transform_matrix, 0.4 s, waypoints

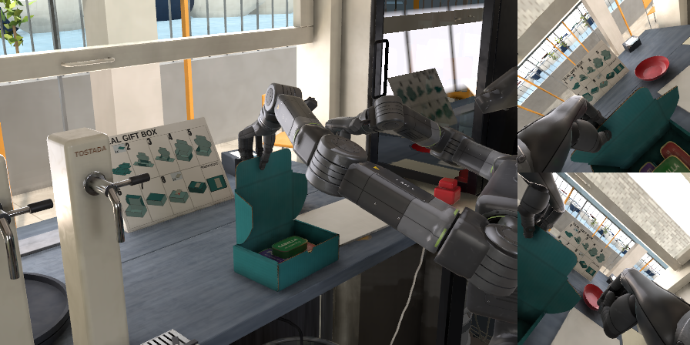R 528 -233 266, 41 -11 -91, 88 -22 42, 0, tips 23 46 82, 17 49 124, 6 44 75, -10 40 70, -22 39 62. L 637 -48 269, 7 -2 -100, -90 43 -7, 0, tips 15 -40 124, 21 -52 126, 3 -50 124, -12 -48 121, -27 -49 110. Base. Camera -116 1232 729, 48 -82 -31, -86 -50 -2
right matrix: 0.248 0.878 0.409 0.528 0.969 -0.224 -0.106 -0.233 -0.001 0.422 -0.906 0.266; gripper: 0.000; thumb: 0.023 0.046 0.082; index: 0.017 0.049 0.124; middle: 0.006 0.044 0.075; ring: -0.010 0.040 0.070; little: -0.022 0.039 0.062
left matrix: -0.427 -0.901 0.071 0.637 -0.904 0.427 -0.019 -0.048 -0.013 -0.072 -0.997 0.269; gripper: 0.000; thumb: 0.015 -0.040 0.124; index: 0.021 -0.052 0.126; middle: 0.003 -0.050 0.124; ring: -0.012 -0.048 0.121; little: -0.027 -0.049 0.110
base: 0.000 0.000 0.000

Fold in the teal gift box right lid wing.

right matrix: 0.249 0.848 0.468 0.587 0.969 -0.219 -0.118 -0.226 0.002 0.483 -0.876 0.247; thumb: 0.021 0.045 0.080; index: 0.017 0.046 0.124; middle: 0.006 0.044 0.074; ring: -0.010 0.040 0.066; little: -0.022 0.039 0.060
left matrix: -0.427 -0.902 0.067 0.637 -0.904 0.427 -0.015 -0.048 -0.015 -0.067 -0.998 0.264; thumb: 0.019 -0.074 0.106; index: 0.019 -0.028 0.114; middle: 0.005 -0.041 0.119; ring: -0.011 -0.044 0.119; little: -0.027 -0.050 0.110
